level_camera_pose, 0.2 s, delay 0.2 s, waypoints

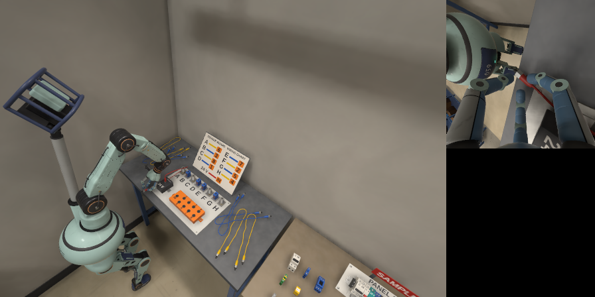R -451 1161 930, -50 82 -29, 71 58 40, 27, tips 0 -22 147, 18 11 147, -19 11 147. Base. Camera 1191, 5 64 77, 100 -7 0
R387790483450582471571558540027t500500500i500500500m500500500 B500500500

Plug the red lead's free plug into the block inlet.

R386795482450582472571558539027i501500500
